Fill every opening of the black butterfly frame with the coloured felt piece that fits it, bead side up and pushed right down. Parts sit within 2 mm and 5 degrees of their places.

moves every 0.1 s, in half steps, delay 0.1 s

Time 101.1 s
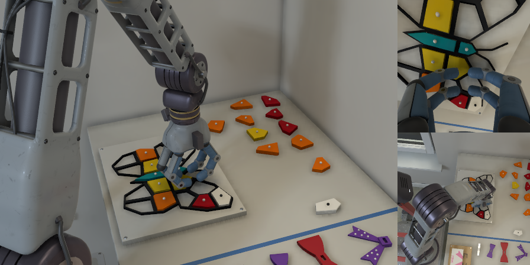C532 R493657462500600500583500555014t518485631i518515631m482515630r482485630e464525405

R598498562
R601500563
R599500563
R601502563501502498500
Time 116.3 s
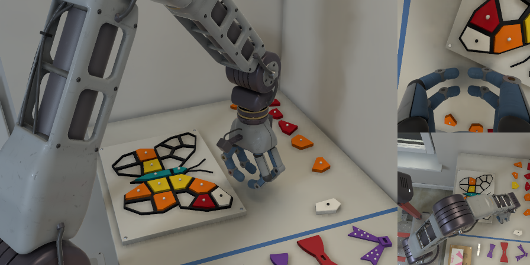C532 R527656455499600500430500572013t518485631i518515630m482514630r482485630e480530404

R622500470499502497500
R617504470
R608508472
R584514477501502498500
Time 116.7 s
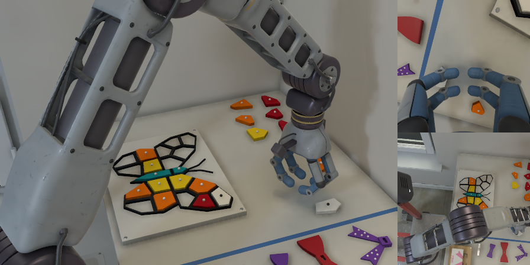C532 R551656449500600500432500573013t518485631i518515630m482514630r482485630e492536403

R551518487
R525516493
R509510500
hold
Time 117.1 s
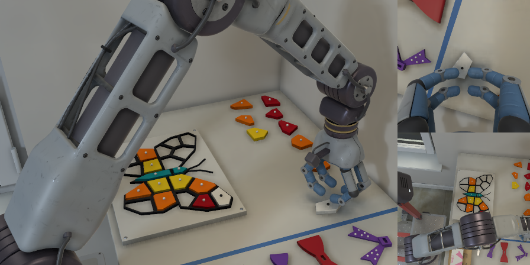C532 R564659446500600500432500574013t518485631i518515630m482514630r482485630e500541403

hold
hold
R500508500t500503500i500498500m500498500r500502500
R500518500t500506500i500495500m500495500r500505500
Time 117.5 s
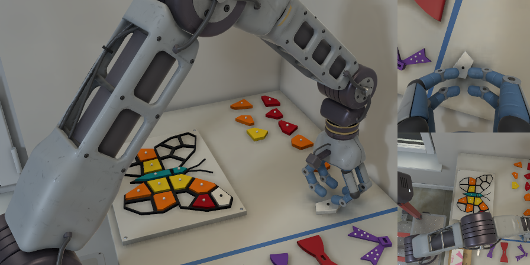C532 R564660446501600500432500574013t518485631i518515630m482514630r482485630e501541403

R498522499
R498516499t500504500i500495500m500495500r500505500
R500510500t500504500i500495500m500495500r500505500
Ri500495500m500495500r500505500
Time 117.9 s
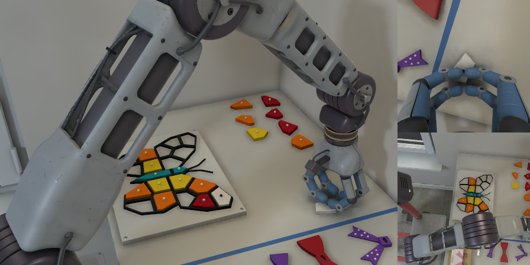C532 R564663446501600500432500574002t518491631i518509630m482509630r482491630e502542404

Rt500499500i500499500m500499500r500501500
Rt500501498i500496498m500498498r500502498
Rt500502497i500494496m500496496r500504496
Ri500496497m500496497r500504497
Rt500504498i500494497m500496498r500505498
R500492500
